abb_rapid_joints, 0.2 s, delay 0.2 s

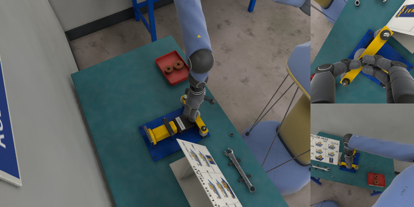R joints 105 38 -113 124 -72 2 137, 619 -156 117, 0 0 -100, 79 61 1, 3, tips 0 -15 158, 15 10 160, -15 11 161. Torso joints 752. Base. Camera 909 352 1182, -11 -50 -86, -93 35 -8
MoveAbsJ [105.4,37.7,-113.0,123.7,-72.2,2.3,136.5], vmax, fine, tool0;
g_MoveTo 2.6;
Set_thumb [0.0,-14.6,158.4];
Set_index [15.2,10.2,160.5];
Set_middle [-15.2,10.8,160.9];
Set_torso [751.6];
Set_base [0.0,0.0,0.0];

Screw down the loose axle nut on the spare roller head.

MoveAbsJ [106.3,37.4,-113.8,123.8,-71.5,2.8,152.8], vmax, fine, tool0;
g_MoveTo 0.0;
Set_thumb [0.0,-13.7,157.7];
Set_index [15.2,9.3,159.7];
Set_middle [-15.2,9.8,160.1];
Set_torso [750.0];
